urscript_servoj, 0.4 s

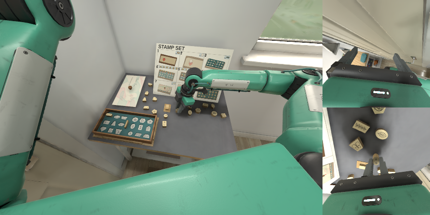R joints 80 54 -92 119 -94 74 -32, 487 -196 42, -2 21 -98, -99 -10 0, 19. L joints 116 -16 3 83 -141 -112 -74, 237 293 768, -38 76 -52, 68 -15 -72, 110. Torso joints 556. Base. Head -12 52. Camera 128 -19 560, 60 -13 -79, -21 -98 0
servoj([1.3951, 0.9453, -1.6088, 2.0716, -1.6421, 1.2835, -0.5558]) # right
rq_move(211) # right
servoj([2.0159, -0.2829, 0.0497, 1.4491, -2.4616, -1.9518, -1.2976]) # left
rq_move(0) # left
set_torso([0.556])
set_base([0.000, 0.000, 0.0000])
set_head([-0.2148, 0.9077])

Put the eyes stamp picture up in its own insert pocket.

servoj([1.4421, 0.6808, -1.5709, 2.0148, -1.6512, 1.3391, -0.2288]) # right
rq_move(225) # right
set_base([0.000, 0.000, 0.0004])
